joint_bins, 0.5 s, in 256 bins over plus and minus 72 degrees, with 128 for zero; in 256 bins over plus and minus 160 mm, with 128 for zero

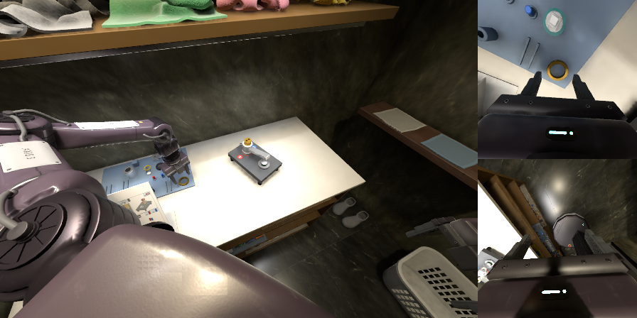R joints 156 66 -144 131 -83 23 -156, 356 -300 294, 0 0 -100, -87 -50 0, 110. L joints 97 85 -125 98 -62 -3 -2, 362 480 54, 0 0 -100, 97 -24 0, 63. Torso joints 822. Base. Camera 122 38 689, 56 31 -77, 48 -88 0

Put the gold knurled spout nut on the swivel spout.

128 128 128 128 128 128 128 255 120 122 125 123 139 129 129 146 128 128 128 128
